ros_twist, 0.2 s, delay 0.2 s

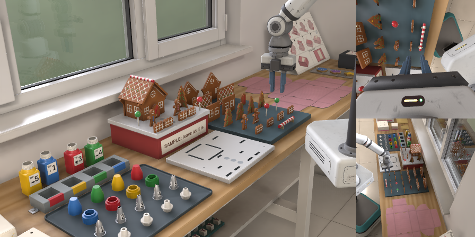R 294 271 165, 1 -1 -100, -54 -84 0, 24. Base. Camera -1150 702 639, 93 -5 -36, -7 -100 -4

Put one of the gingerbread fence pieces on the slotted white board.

twist: {linear: {x: -0.073, y: 0.115, z: -0.134}, angular: {x: -0.02, y: 0.03, z: -0.32}}
gripper: {position: 0.024}
cmd_vel: {linear: {x: 0.000, y: 0.000}, angular: {z: 0.00}}
